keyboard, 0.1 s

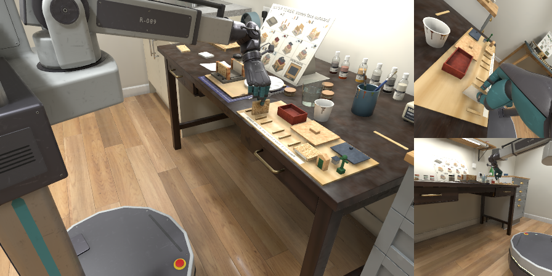R 176 451 932, 0 100 1, 25 1 -97, 0, tips 16 43 121, 16 61 122, 6 36 83, -8 29 72, -17 31 63. Base. Camera 1267, -1 54 84, 100 2 0

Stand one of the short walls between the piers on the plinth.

> r2 w1 middle 0 0 -1 ring 0 0 -1 little 0 0 -1
